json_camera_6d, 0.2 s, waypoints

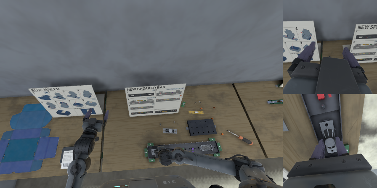R 142 452 791, 0 38 93, 7 92 -38, 38. L -266 113 638, 0 -65 76, 99 13 11, 94. Base. Head -4 68. Camera 945, 0 -38 -93
{"right": {"position": [0.142, 0.452, 0.791], "rotation": [0.998, -0.062, 0.027, 0.068, 0.924, -0.376], "gripper": 0.038}, "left": {"position": [-0.266, 0.113, 0.638], "rotation": [0.164, -0.747, -0.644, 0.986, 0.126, 0.106], "gripper": 0.094}, "base": [0.000, 0.000, 0.000], "head": [-0.070, 1.185]}

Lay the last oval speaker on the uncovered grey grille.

{"right": {"position": [0.143, 0.447, 0.781], "rotation": [0.998, -0.063, 0.026, 0.068, 0.924, -0.376], "gripper": 0.047}, "left": {"position": [-0.266, 0.113, 0.638], "rotation": [0.164, -0.747, -0.644, 0.986, 0.126, 0.106], "gripper": 0.094}, "base": [0.000, 0.000, 0.000], "head": [-0.069, 1.185]}
